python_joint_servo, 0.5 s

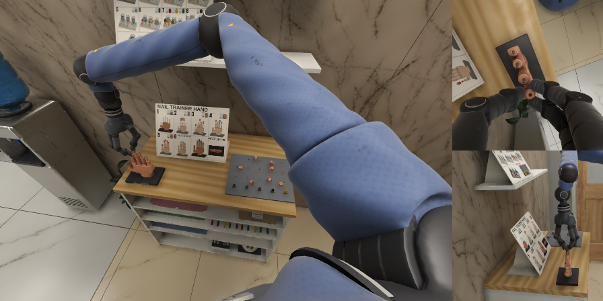R joints 104 6 -112 76 -70 21 40, 856 104 192, -3 7 -100, -51 86 7, 4, tips 0 -14 176, 15 12 178, -15 12 178. Torso joints 745. Head -26 43. Camera 133 -38 745, 65 -32 -69, -43 -90 0
arm.servo_j([1.820, 0.112, -1.963, 1.335, -1.218, 0.370, 0.704])
arm.gripper.move(0.004)
arm.move_thumb(0.000, -0.014, 0.176)
arm.move_index(0.015, 0.012, 0.178)
arm.move_middle(-0.015, 0.012, 0.178)
torso.move(0.745)
head.move(-0.450, 0.756)

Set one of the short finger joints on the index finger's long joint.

arm.servo_j([1.805, 0.112, -1.966, 1.336, -1.209, 0.355, 0.706])
arm.gripper.move(0.000)
arm.move_thumb(0.000, -0.007, 0.173)
arm.move_index(0.015, 0.007, 0.175)
arm.move_middle(-0.015, 0.006, 0.176)
head.move(-0.448, 0.756)
